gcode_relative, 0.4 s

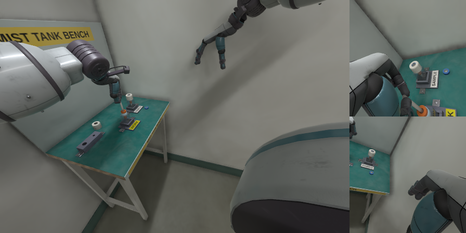R 517 -658 1104, 0 0 -100, 100 0 0, 119, tips 21 -14 152, 30 130 154, 6 130 155. L 782 -268 959, 7 -4 -100, -86 50 -8, 0, tips 24 -44 133, 27 -68 135, 9 -55 79. Base. Camera 232 -65 1251, 52 -60 -61, -75 -66 0

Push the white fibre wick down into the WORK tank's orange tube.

T2 G91 G1 X-0.9 Y-0.2 Z-40.7
